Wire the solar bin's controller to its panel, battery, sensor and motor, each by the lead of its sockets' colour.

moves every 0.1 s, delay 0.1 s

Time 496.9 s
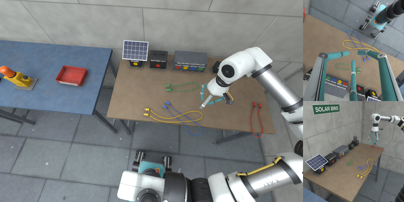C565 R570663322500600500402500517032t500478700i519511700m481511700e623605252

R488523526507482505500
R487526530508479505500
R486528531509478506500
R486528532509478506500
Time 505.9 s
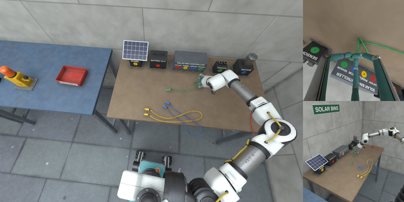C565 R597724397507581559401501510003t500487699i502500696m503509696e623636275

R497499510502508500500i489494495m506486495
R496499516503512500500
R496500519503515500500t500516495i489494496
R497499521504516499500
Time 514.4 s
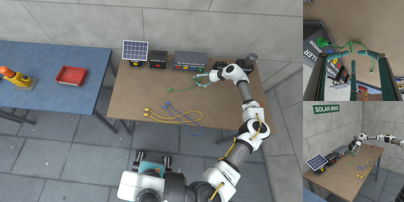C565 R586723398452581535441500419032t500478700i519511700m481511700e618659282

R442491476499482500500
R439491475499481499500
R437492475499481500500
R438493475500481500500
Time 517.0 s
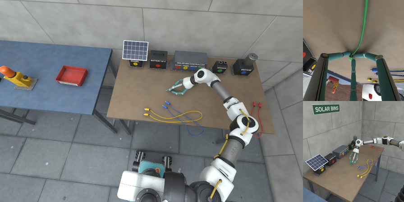C565 R540733381442581510482500402016t500484700i506508697m486509700e611664290

hold
Rt500510496i492492497m512491495
Rt500512497i492493497m510491496
Rt500513497i491492497m511491496
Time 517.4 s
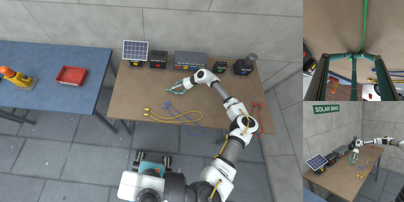C565 R539733381442581511482500402006t500487698i504505697m493507698e612664289

Rt500513496i490492496m511490495
Rt500514496i488491495m513489494
Rt500515495i487490494m514489493
Rt500516494i486490493m515488492
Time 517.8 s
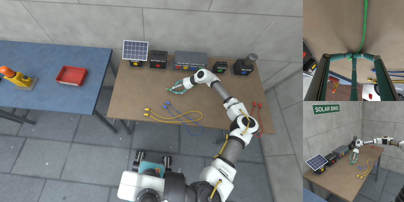C565 R539733381442581511482500402004t500488699i503504697m495506698e612664289

R499496498t500517494i484489492m516487491
R499485498t500518494i483488492m518486491
R502471499500502500500t500519493i482488491m518486491
R507457500500504500500t500520493i480487490m519486490
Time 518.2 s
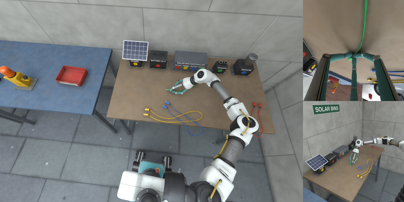C565 R539732380442581510482500402002t500489699i504504697m496505697e612663289

R516452499501509499500t500521492i479486489m520485489
R526451499501514498500t500522491i477486488m520485488
R536454499501519498500i476485488m522485488
R542457499501522498500i477486488m520485488e525473471
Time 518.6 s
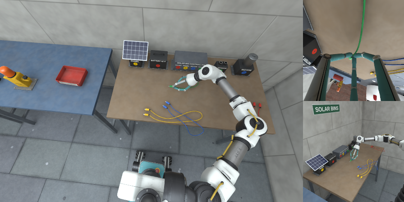C565 R544718381444581516474501404001t500489699i504503697m497505697e617656285

R545462500502524498500t500521492m520486489
R546466501502524497500i478486489
R547472500502524497500m519486490
R548477501502524497500t500520492
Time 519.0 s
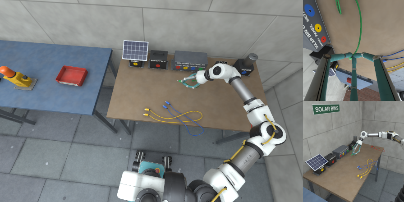C565 R559705382452582531449504414001t500489699i504503697m497505697e625647275

R549484501502525497500i479487489
R549489501502525497500
R550495502502525497500m518487490
R551501502502525497500
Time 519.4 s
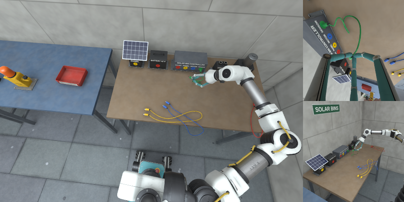C565 R577699384466583545428507431001t500489699i504503697m497505697e630642266

R552507502501525497500e508494482
R553512502502525497500m519486490
R554518502502525497500
R554523503502524497500
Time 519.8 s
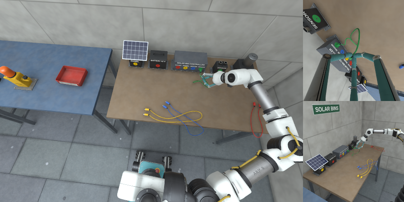C565 R595701386482582554411511455001t500489699i504503697m497505697e632640260

R555527503502524497500
R555528503502525497500
R554529504502525497500
R553530506502524497500
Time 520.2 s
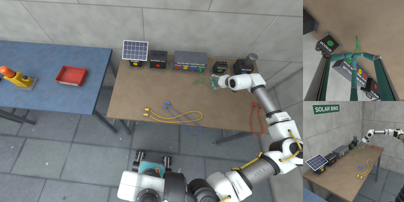C565 R615710387500581558403514481001t500489699i504503697m497505697e634641258

R546530510501521497500e493507516
R534530514501515497500e490506521
R520522513501510498500
R509512509
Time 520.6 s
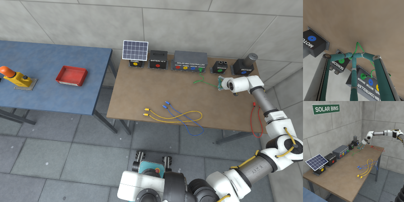C565 R632720390517580557402516506001t500489699i504503697m497505697e632643262

hold
hold
hold
hold
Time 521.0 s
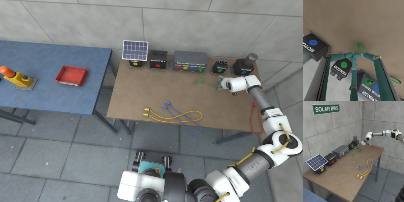C565 R635724393520580557402517510001t500489699i504503697m497505697e630644265

R499499506503500500500
R500499514507500499500
R501500523510500499500
R501499529512500499500
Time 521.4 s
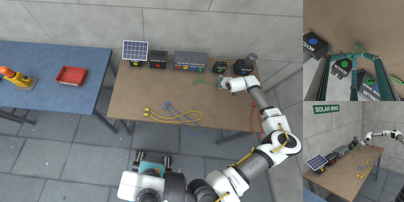C565 R635724396520577560402517511001t500489699i504503697m497505697e630644265

R501499529510500499500
R501499527
R501498521
R500498515
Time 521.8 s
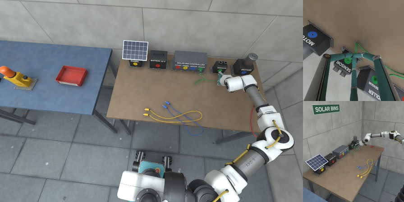C565 R636724406521571567402517512001t500489699i504503697m497505697e628647270

R500498511
R499498508
R499498505
R498498503t500521491i477486488m520485489
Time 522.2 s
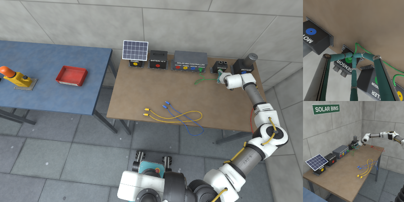C565 R637724410521571567402517513001t500489699i504503697m498504697e625649274

Rt500524490i473484486m523483487
Rt500527488i470482483m527481484
Rt500529487i467480481m529480482
hold
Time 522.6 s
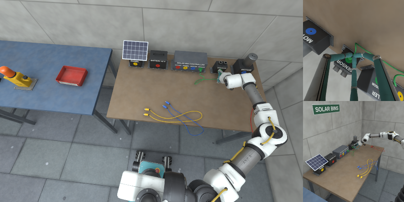C565 R637724410521571567402517513001t500490698i505503698m498505697e625649275

R498497503
R498497509
R497496514
R497496518
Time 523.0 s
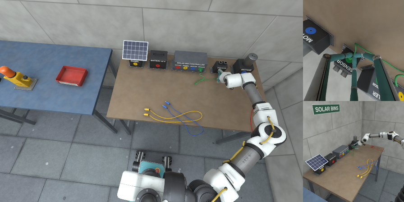C565 R637724412521571567402517513001t500490698i505503698m499505696e624649275

R496496519t500529487i464480479m528479482
R495497518t500529487i462479477m527478482
R494498514t500530486i458478475m526478481
R495498509t500532485i456477473m528476480
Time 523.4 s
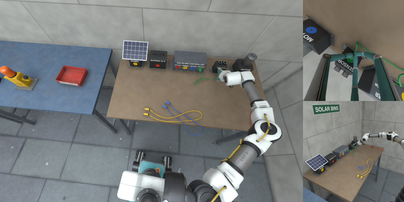C565 R638724415522572566402517514004t500492697i510503699m504505695e622650280

R495499506t500534484i453476471m529475478
Rt500536483i451474468m532474476
R494499506m532474475
hold
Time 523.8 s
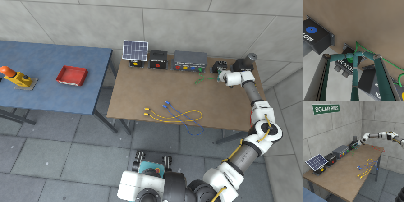C565 R638723414522571567403517514004t500492697i510503699m505505694e622650279

Rm531474476
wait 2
R493498512
R492498517
R492498519
hold
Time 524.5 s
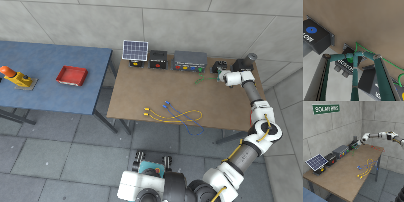C565 R638723415522571566403517514004t500492697i510503699m505505694e622650280

R492498513t500536482i450474467m532474475
R493499503
R494500501t500538481i448473464m534472473
Rt500539480i446472463m535472471
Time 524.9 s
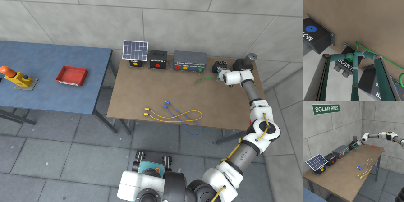C565 R637723416523571567403518514005t500492696i510503699m506505694e621650281

Rt500540480
R493499503
hold
hold
R493499500
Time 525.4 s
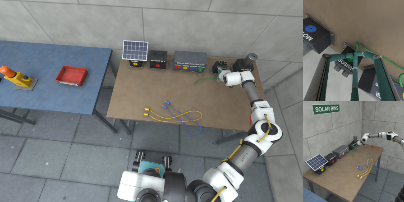C565 R637723415522571567403517514004t500492696i510503699m505505694e622650279

R493499497
R494499496t500539480i447473464m535472472
hold
R494499497t500539481i449473465m534473473
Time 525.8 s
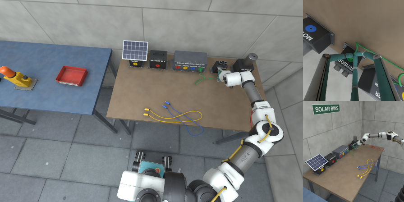C565 R637723414522570568402517514004t500491696i510502699m505505694e622650277

hold
hold
R498498498500500500500
hold
R498498498
